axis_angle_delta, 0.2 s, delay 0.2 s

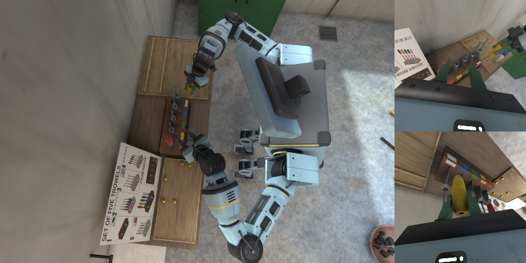R 498 -114 247, 29 30 -91, -72 69 0, 31. L 493 151 343, 60 -60 -53, -70 -71 1, 42. Base. Camera 425 428 1282, 1 -31 -95, -99 -11 2

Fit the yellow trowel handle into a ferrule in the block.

right position: 3.0 7.7 5.5; rotation: 0.53 -0.82 -0.23 0.2; gripper: 0.0
left position: 0.0 0.0 0.1; rotation: -0.52 -0.73 -0.45 0.1
base: 0.0 0.0 0.0
